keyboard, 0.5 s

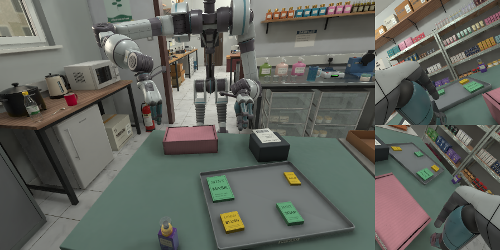R -157 324 728, -2 100 8, 31 8 -95, 5, tips 21 40 153, 24 76 155, 8 55 93. L 216 368 702, -14 79 -60, -7 60 80, 18, tips 21 -31 153, 22 -85 155, 9 -54 93. Base. Camera 479, -3 45 89, 100 7 0

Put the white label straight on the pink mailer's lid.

L> d74 f14 w31 k1 q15 j1
